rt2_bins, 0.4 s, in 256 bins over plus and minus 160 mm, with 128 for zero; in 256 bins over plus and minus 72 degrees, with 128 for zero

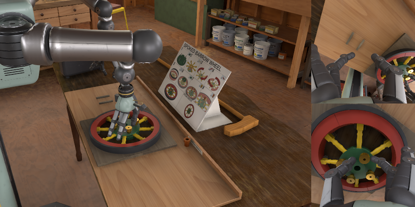R 426 -90 841, 2 -1 -100, -85 -53 -1, 35, tips 0 -27 145, 23 92 137, 0 26 146, -23 92 138. L 453 258 925, 0 -1 -100, 50 -86 1, 40, tips 0 29 145, 23 -103 129, 0 -28 146, -23 -103 129. Base. Camera 84 -1168 1587, 34 80 -49, 92 -40 0

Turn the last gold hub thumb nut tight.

0 128 127 128 127 130 207 181 128 128 128 128 133 124 128 128 129 128 133 124 128 128 128 128 128 128 174 128 128 128 128 128 128 128 128 128 128 128 128 128 128 128
